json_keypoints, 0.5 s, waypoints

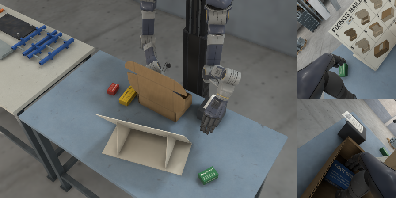R 347 120 876, 5 0 -100, -2 100 0, 70, tips 15 4 125, 21 89 126, 4 90 125, -12 90 122, -28 91 109. L 475 415 1045, 0 0 -100, -100 7 0, 96, tips 15 12 123, 21 -106 124, 4 -106 125, -13 -107 122, -28 -104 102. Base. Camera 1376 838 2284, -51 -44 -74, -60 80 -7
{"right": {"points": [340.7, 119.7, 996.0, 348.1, 74.6, 876.2, 345.9, 165.0, 876.1], "thumb": [14.9, 4.1, 124.6], "index": [21.4, 89.2, 125.7], "middle": [3.8, 89.7, 125.1], "ring": [-12.1, 89.7, 121.6], "little": [-27.6, 91.1, 108.6]}, "left": {"points": [474.7, 415.6, 1165.2, 417.1, 419.3, 1045.1, 532.8, 411.3, 1045.3], "thumb": [15.1, 12.0, 123.1], "index": [21.1, -105.7, 124.2], "middle": [4.0, -106.2, 125.3], "ring": [-12.5, -106.9, 121.5], "little": [-28.1, -104.4, 102.2]}, "base": [0.0, 0.0, 0.000]}

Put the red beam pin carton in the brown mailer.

{"right": {"points": [337.3, 97.6, 1089.4, 344.5, 51.8, 969.6, 342.3, 143.3, 969.5], "thumb": [15.0, 4.2, 124.6], "index": [21.3, 89.9, 125.6], "middle": [3.8, 89.7, 125.0], "ring": [-12.0, 90.5, 121.5], "little": [-27.7, 90.2, 108.6]}, "left": {"points": [474.1, 415.5, 1165.4, 416.5, 419.2, 1045.3, 532.2, 411.2, 1045.5], "thumb": [15.0, 12.0, 123.1]}}
